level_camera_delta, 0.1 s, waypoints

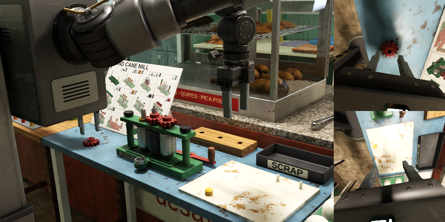R 167 316 1005, 0 100 0, 65 0 76, 71. L -312 496 1405, 0 100 0, 86 0 52, 48. Base. Camera 557, -1 30 95, 100 5 0

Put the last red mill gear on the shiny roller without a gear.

R500501500 L499521501 B500500500
